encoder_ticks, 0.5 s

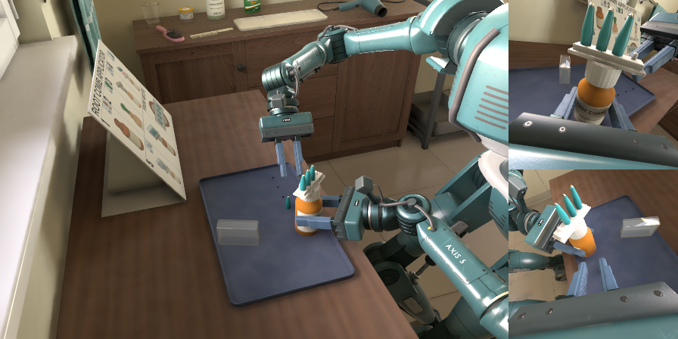R joints 63 47 -68 104 -78 61 -42, 452 -70 94, 1 70 -71, 100 -2 -1, 23. L joints 31 38 -75 124 -28 -51 -108, 438 13 50, 84 -48 -25, -50 -87 0, 52. Torso joints 318. Base. Camera 608 638 637, -9 -80 -59, -99 14 -4
2770,2580,1269,3229,1157,2739,1573,23,2400,2480,1200,3459,1730,1473,821,52,318,0,0,2048

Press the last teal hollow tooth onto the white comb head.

2735,2520,1276,3098,1222,2790,1357,23,2401,2480,1198,3454,1735,1471,820,47,318,0,0,2048
